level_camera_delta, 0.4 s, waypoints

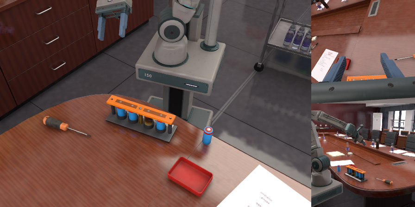R -140 549 858, -6 54 -84, -90 34 28, 69. Camera 1682, 0 71 71, 100 0 0

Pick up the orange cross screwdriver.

R407592485502446512492
